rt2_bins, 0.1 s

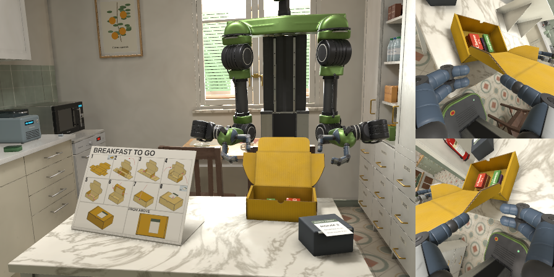R 432 -158 1039, 49 65 -59, 38 -76 -53, 48, tips 0 -33 130, 12 32 131, -12 32 130. L 440 159 1039, 47 -67 -58, -41 -75 53, 48, tips 0 33 130, 12 -32 131, -12 -32 131. Base. Camera 1882 21 1381, -96 -21 -18, -21 98 -4

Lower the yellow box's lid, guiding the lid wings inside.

0 128 128 128 128 128 128 157 128 128 128 128 128 128 128 128 128 128 128 128 128 128 128 158 128 128 128 128 128 128 128 128 128 128 128 128
